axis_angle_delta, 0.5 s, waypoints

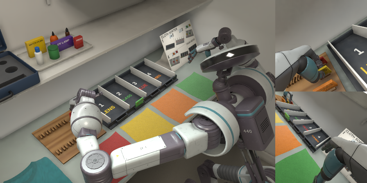R 522 -446 175, 0 -1 -100, 92 39 0, 119, tips 21 -14 152, 30 130 154, 6 130 155. L 792 395 58, 1 0 -100, -100 -4 0, 3, tips 21 -46 153, 30 -69 154, 6 -70 154. Base. Camera -192 963 1131, 53 -57 -63, -72 -69 2

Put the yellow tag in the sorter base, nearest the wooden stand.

right position: 0.0 0.0 0.0; thumb: 0.0 0.0 0.0
left position: 0.0 0.0 0.9; gripper: 0.0; thumb: 0.3 -2.4 -0.9; index: -0.1 1.6 -0.6; middle: 0.1 0.9 -0.4
base: 0.0 0.0 0.0
